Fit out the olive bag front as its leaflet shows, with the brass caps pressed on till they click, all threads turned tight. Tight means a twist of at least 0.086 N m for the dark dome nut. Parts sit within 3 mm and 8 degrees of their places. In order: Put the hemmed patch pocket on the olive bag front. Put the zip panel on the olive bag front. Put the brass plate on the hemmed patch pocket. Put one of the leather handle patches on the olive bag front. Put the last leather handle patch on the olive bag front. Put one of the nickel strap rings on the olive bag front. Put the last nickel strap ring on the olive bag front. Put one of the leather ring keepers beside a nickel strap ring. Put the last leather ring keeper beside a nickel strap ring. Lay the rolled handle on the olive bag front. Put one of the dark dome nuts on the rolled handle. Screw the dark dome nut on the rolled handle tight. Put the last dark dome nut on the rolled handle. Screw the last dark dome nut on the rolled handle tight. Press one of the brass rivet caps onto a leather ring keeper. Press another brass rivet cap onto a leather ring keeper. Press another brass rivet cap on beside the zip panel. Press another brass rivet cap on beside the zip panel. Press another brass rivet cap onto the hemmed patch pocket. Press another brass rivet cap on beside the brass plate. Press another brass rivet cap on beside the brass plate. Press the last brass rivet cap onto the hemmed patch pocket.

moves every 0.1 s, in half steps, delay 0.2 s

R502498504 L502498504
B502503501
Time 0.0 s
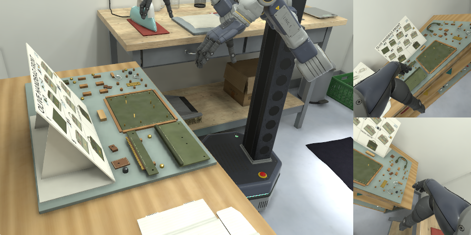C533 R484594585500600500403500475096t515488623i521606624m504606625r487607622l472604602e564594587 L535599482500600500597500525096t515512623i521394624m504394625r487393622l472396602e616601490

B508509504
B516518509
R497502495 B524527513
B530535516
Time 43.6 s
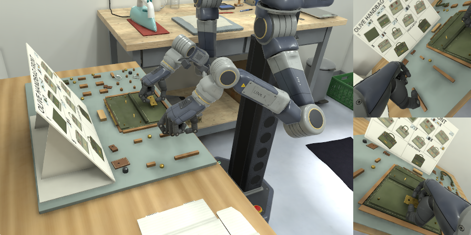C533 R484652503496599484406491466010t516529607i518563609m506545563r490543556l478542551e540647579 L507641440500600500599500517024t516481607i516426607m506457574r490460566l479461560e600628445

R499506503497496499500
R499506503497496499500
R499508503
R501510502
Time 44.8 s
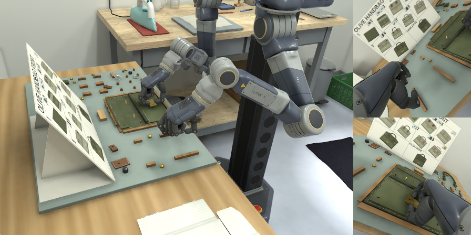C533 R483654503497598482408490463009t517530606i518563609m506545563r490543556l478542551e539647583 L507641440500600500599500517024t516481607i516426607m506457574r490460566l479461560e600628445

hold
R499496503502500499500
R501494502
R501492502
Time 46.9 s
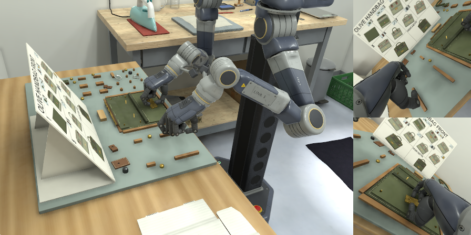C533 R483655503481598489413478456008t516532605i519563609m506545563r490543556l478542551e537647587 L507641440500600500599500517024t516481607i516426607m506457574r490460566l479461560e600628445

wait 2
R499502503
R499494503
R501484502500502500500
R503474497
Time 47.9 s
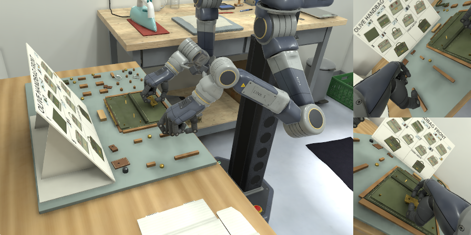C533 R484651501481598489412479458008t517531605i519563609m506545563r490543556l478542551e539647582 L507641440500600500599500517024t516481607i516426607m506457574r490460566l479461560e600628445

R569496406505534487500e553454381
R571496405503536488500
R571498405503536488500
R568500409503534488500
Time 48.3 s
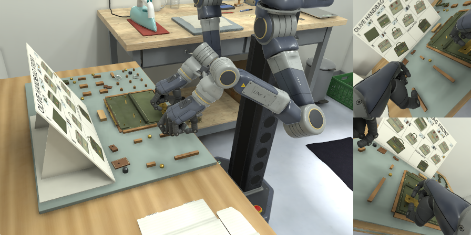C533 R495649487487599496404486475008t517531605i519563609m506545563r490543556l478542551e548640558 L507641440500600500599500517024t516481607i516426607m506457574r490460566l479461560e600628445

R559506422501530488500t500504500i501488492
R545514440500522491500
R527516468497512495500
R509510491
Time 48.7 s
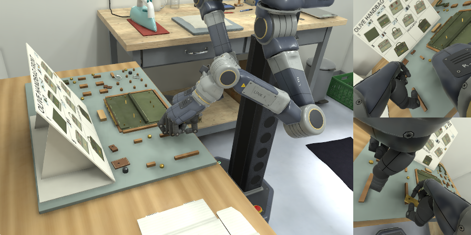C533 R512650464497600501400497504008t517531605i519563609m506545563r490543556l478542551e555625536 L507641440500600500599500517024t516481607i516426607m506457574r490460566l479461560e600628445

R503504501499500498500t499506497
R502500504
hold
hold
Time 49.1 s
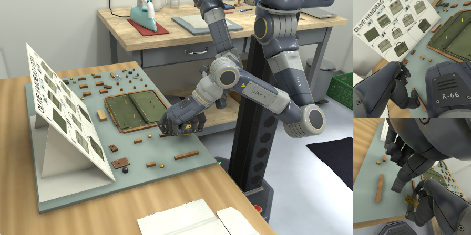C533 R516652460499600501400499510009t517529608i519562608m506545563r490543556l478542551e555621532 L507641441500600500599500517024t516481607i516426607m506457574r490460566l479461560e600628445

hold
R501500502
R501504502
R501508502
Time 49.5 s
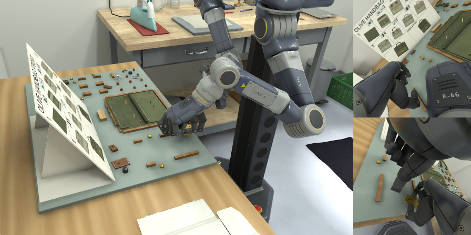C533 R516652460499600501400499510010t517529608i519562608m506545563r490543556l478542551e555621532 L507641440500600500599500517024t516481607i516426607m506457574r490460566l479461560e600628445

R501508502t500508496
R503508503
R503510503497500499500
R503510501
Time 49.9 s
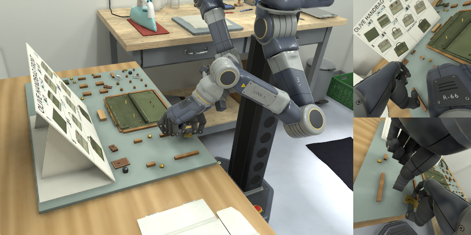C533 R516654459499600501400499510010t517529608i519562608m506545563r490543556l478542551e555621532 L507641440500600500599500517024t516481607i516426607m506457574r490460566l479461560e600628445

R503510501
R503510501
R501508502
R502506504
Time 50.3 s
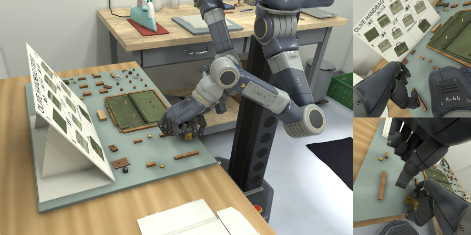C533 R516657459500600500400500510010t517529608i519562608m506545563r490543556l478542551e555622533 L507641440500600500599500517024t516481607i516426607m506457574r490460566l479461560e600628445

R503506503
hold
hold
hold
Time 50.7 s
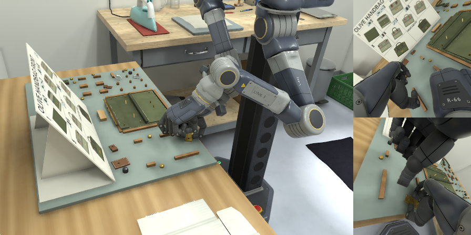C533 R516658459500600500400500510010t517529608i519562607m506545563r490543556l478542551e555622534 L507641440500600500599500517024t516481607i516426607m506457574r490460566l479461560e600628445

Rt500504498i501494498
Rt500501500i500499500
Rt500498500i500501500
R501502502t500497501i500503500
Rt500495501i500504500
Rt500496500
hold
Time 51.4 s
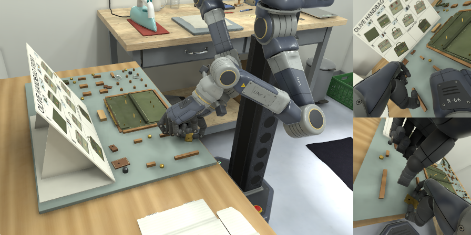C533 R517658459500600500400500510012t517528607i519563607m506545563r490543556l478542551e555622534 L507641440500600500599500517024t516481607i516426607m506457574r490460566l479461560e600628445

Rt500497500
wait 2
R502494504t499498501 Lt500499499i500501500
R502488504 Lt501494498i501506498m500500498r500500498l500500499
R500480504t500501500i499501500m500499503r500499502l501499502 Lt500499500i500502500m500499500r499500500l500501500
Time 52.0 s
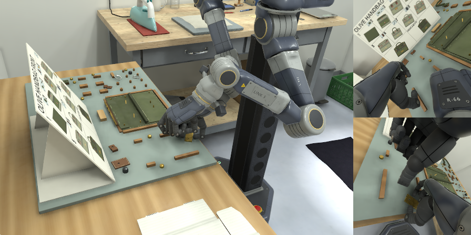C533 R516658459500600500400500510017t517524607i519567608m506545563r490543556l478542551e555622534 L507641440500600500599500517024t516481607i516426607m506457574r490460566l479461560e600628445

R495474509t501502499m500499506r500499504l500499503 Lt501494499i501506499m500500498r500500498l500500499
R484474527500494500500t501503499i499501500m500500507r500497505l501498506e507512515 Lt500501501i500499501m500500501r500500501l500500501
R473480550500490500500m500500506r500499506l500499503 Lt501496499i501504499m500500499r500500499l500500499
R458484575500486500500m500500505 Lt500502501i500498501m500500502r500500501l500500501
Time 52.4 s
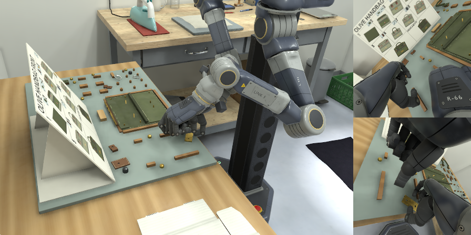C533 R516655460500600500400500510017t517524607i518567608m506544565r490542558l478541553e555622533 L507641440500600500599500517019t516477606i517429607m506456573r490460565l479461559e600628445

R447488591500482500500m500499504r500501504l500500502
R443490595500480500500r500500502 Li499497501
R442490598500480500500m500500502r500500502
R442490598501480502500m500500501l501500501
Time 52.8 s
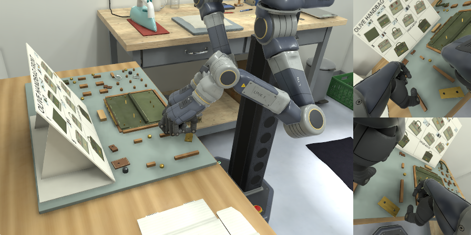C533 R507651475500600499400500499015t517526607i518568608m506544573r490541564l478540556e554632545 L507641440500600500599500517018t517476606i517430607m506457574r490460566l478461559e600628445

R443490597501480502500l501500501 L504500505
R443488597500480500500e476526562 L510506517500506500500
R443488597500480500500r500499501e478520557 L519516531500514500500
R443490597500480500500l500499501 L531530552500524500500
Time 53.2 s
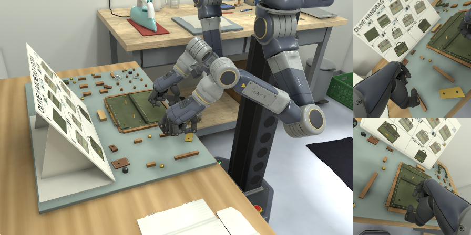C533 R494649496500600499402500483015t517526607i518568608m506544574r490541566l479540558e547642560 L507642441500600500599500517020t517477607i517429607m506456575r490460566l478461560e600629446

R442490598500480500500 L540540567500530500500
R442490598500480500500 L535534561498528501500e548500542
R443490597501480502500 L526522545500522500500e551466492
R443490595501478502500 L515512524e535464475
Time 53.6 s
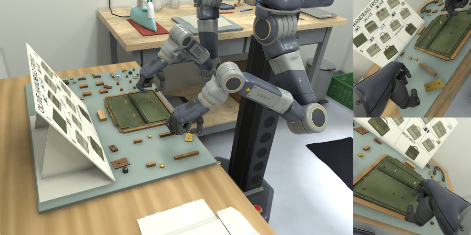C533 R480647517500600499406500467015t517526607i518568608m506544574r490540567l479539559e541646573 L514648451500600500600500500020t517477607i517429607m506456575r490460566l478461560e607632456

R443490595500478500500 L506504508e514484487
R443490597500480500500 Le503498497
R445490596500480500500
R445490591501480502500
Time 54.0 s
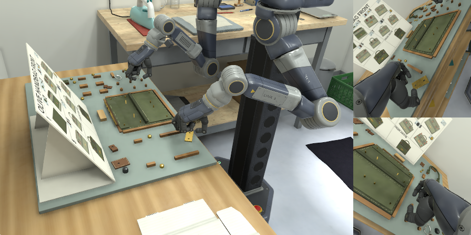C533 R467645538500600499412500452015t517526607i518568608m506544574r490540567l479539560e539646577 L517651457500600500600500491020t517477607i517429607m506456575r490460566l478461560e615627454

R449490585501482502500
R462494566503486501500
R476496544503490501500
R490498522
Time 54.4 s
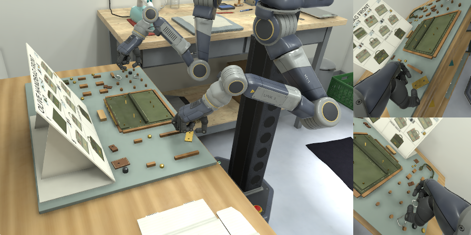C533 R455643558500600499420500440015t517526607i518568608m506544574r490540567l479539560e527643563 L517651457500600500600500491020t517477607i517429607m506456575r490460566l478461560e615627454

R499498507
R503498501500500500500 L503500501
hold
hold
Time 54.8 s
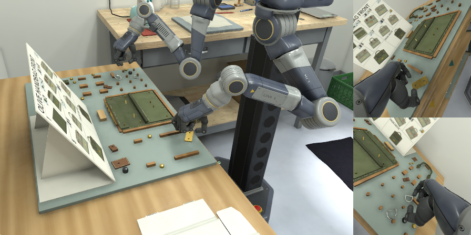C533 R451642564500600500423500437015t517526607i518568608m506544574r490540567l479539560e521641560 L517651457500600500600500491020t517477607i517429607m506456575r490460566l478461560e615627454

L502504504499504503500e509484487
L501510506500506504500e521468475
L502518508500506504500e524456467
L502522510500506504500e522452468
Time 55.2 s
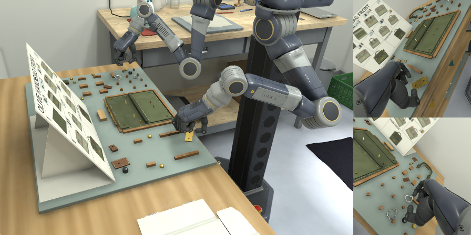C533 R451642564500600500423500437015t517526607i518568608m506544574r490540567l479539560e521641560 L517652457500600500599500490020t517477607i517429607m506456575r490460566l478461560e616626453

L503520507e516464477
L503518503501502502500e508478485
L501512502e505486487
L501508502e501488488
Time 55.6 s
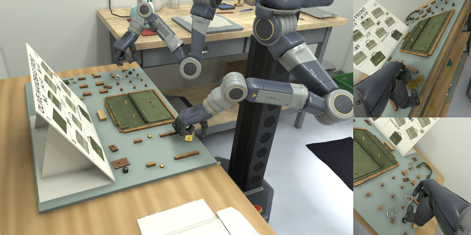C533 R451642564500600500423500437015t517526607i518568608m506544574r490540567l479539560e521641560 L517656459497600500599503486020t517477607i517429607m506456575r490460566l478461560e620616447

Le501492493
hold
hold
Lt501495500i501505500
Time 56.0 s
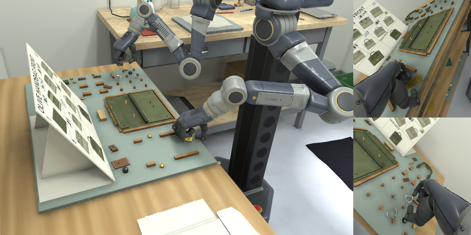C533 R451642564500600500423500437015t517526607i518568608m506544574r490540567l479539560e520641560 L517658459497600501599503485020t517477606i517429607m506456575r490460566l478461560e621614445

hold
hold
Lt500497500i500505500
Li500505500
Lt500498500
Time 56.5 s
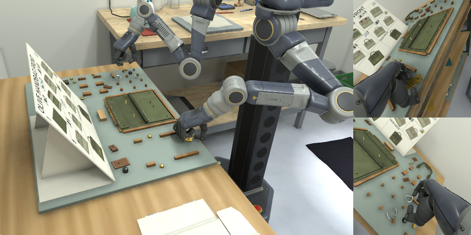C533 R452642564500600500423500437015t517526607i518568608m506544574r490540567l479539560e520641560 L517658459497600501599503485014t517474606i518433607m506456575r490460566l478461560e621614445

Lt500497500i500499500
hold
Lt500498499i500504499m500500499l500500499
Lt501498499m500500497r500499498l500500498
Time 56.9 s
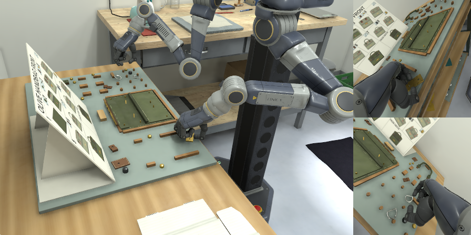C533 R451642564500600500423500437015t517526607i518568608m506544574r490540567l479539560e520641560 L517658459497600501599503485011t517473606i518437608m506457574r490460566l478461560e621614445

Lt500498499i501506499r500500497l501500497
Lt500497499m500500497
Lt500496498i501506498m500500497r500500497l501499498
Lt500495498m500500497l500499498
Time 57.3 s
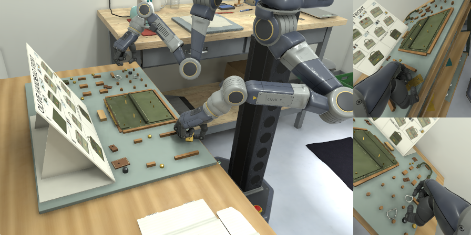C533 R451642564500600500423500437015t517526607i518568608m506544574r490540567l479539560e520641560 L517658459497600501599503485010t517472606i518437608m506456572r490460564l478461558e621614445

Li501507497m500500497r500499497
L501498502t500494497m500500497l500500498
L501494502i502508496r500499498l500499498e499488489
L501486502t501493497i502509496m500499498r500499498e498478481
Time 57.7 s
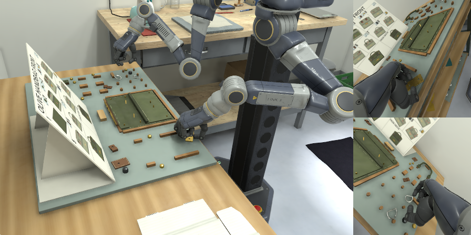C533 R452642564500600500423500437015t517526607i518568608m506544574r490540567l479539560e520641560 L517658459497600501599504485010t517471607i518437608m506456569r490459561l479460555e621614445

L501478502e498474477
L501472502t501492496i501510495m500499498r500499498l500499498e496470473
L502468504e495462469
L498470505500498500500t500491495m500500497r499499498e492468473
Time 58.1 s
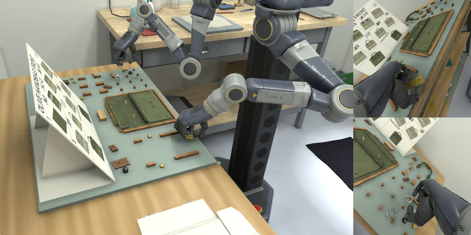C533 R451642564500600500423500437015t517526607i518568608m506544574r490540567l479539560e521641560 L517656458497600500599503485010t518471607i518437608m506456566r490458559l478459553e621610441

L492472515500496500500e483492482
L479478532500488500500e462526489
L464488554499480498500
L450494574499474498500
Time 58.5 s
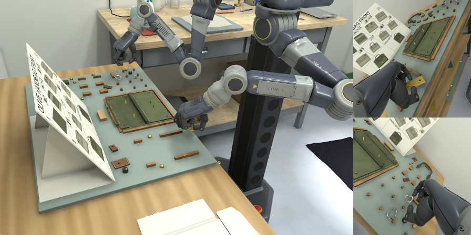C533 R451642564500600500423500437015t517526607i518568608m506544574r490540567l479539560e521641560 L516649460497600500599503487010t518471607i518437608m506455563r490457557l478458552e619604436

L440496585499470498500
L440498585499470498500
L444498579500472500500
L450500574500474500500
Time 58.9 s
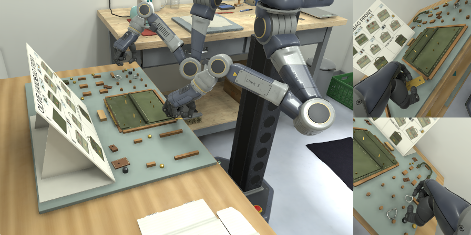C533 R451642564500600500423500437015t517526607i518568608m506544574r490540567l479539560e521641560 L505648474498600500600502505010t518471607i518437608m506455563r490457557l478458552e596621436

L452500573499474498500e379532554
Re498498492 L454500572499476498500e379512547
L457504569500478500500e394496538
L463510557500482500500e419492535
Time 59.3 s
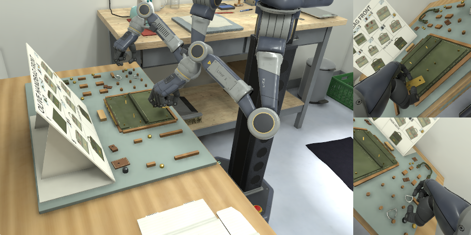C533 R451642564500600500423500437015t517526607i518568608m506544574r490540567l479539560e521641560 L493648490500600500596500526010t518471607i518437608m506455563r490457557l478458552e567632447

L475512540500488500500
L490512520501494502500
L500508504
L503504501
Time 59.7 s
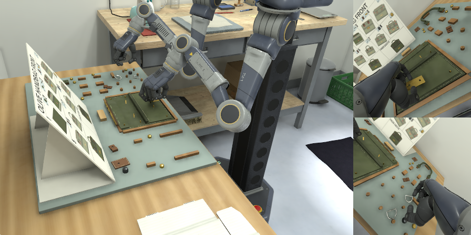C533 R451642564500600500423500437015t517526607i518568608m506544574r490540567l479539560e521641559 L485650503501600500592499540010t518471607i518437608m506455563r490457557l478458552e549632454

hold
hold
L503496501
L502494499503502503500
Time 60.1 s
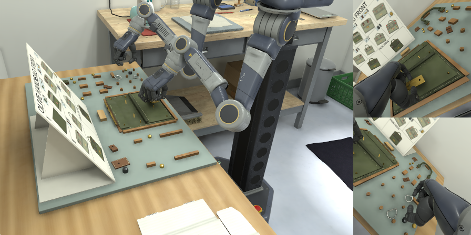C533 R451642564500600500423500437015t517526607i518568608m506544574r490540567l479539560e521641559 L484651503500600500591500541010t518471607i518437608m506455563r490457557l478458552e550632455

L501498497510506508500
L501502497517508514500
L501504497522510514500
L501504497522510514500e570514490
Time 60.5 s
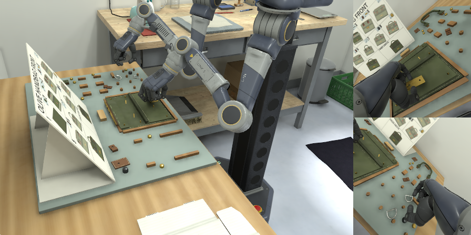C533 R451642564500600500423500437015t517526607i518568608m506544574r490540567l479539560e521641559 L484651503497600504592501539010t518471607i518437608m506455563r490457557l478458552e553633454

L501504497519508513500
L501502497513506509500
L500500500506502504500
hold
